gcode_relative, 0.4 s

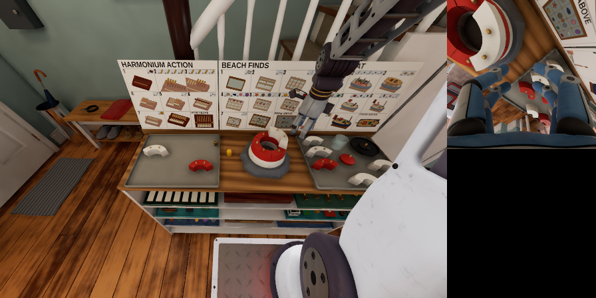R 740 -103 159, 6 -5 -100, 75 -65 8, 40, tips 18 -28 147, 18 28 147, -18 28 147, -18 -28 146. Base. Camera 292 191 552, 66 1 -76, 2 -100 0

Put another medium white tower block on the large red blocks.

G91 G1 X4.4 Y-95.5 Z-58.5 A-0.1 B0.0 C29.6 S39.3
